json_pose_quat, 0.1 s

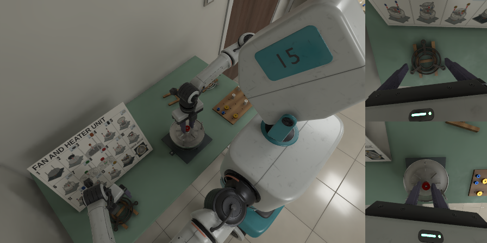R 390 28 949, 0 0 -100, -17 -99 0, 35. L 352 480 871, 0 0 -100, 17 -99 0, 125. Camera 59 388 1809, 37 -37 -85, -71 -71 0
{"right": {"position": [0.390, 0.028, 0.949], "rotation": [0.002, 0.996, -0.084, -0.002], "gripper": 0.035}, "left": {"position": [0.352, 0.480, 0.871], "rotation": [0.000, 0.996, 0.085, 0.000], "gripper": 0.125}}

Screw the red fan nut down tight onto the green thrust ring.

{"right": {"position": [0.390, 0.028, 0.948], "rotation": [0.002, 0.988, 0.156, -0.001]}}
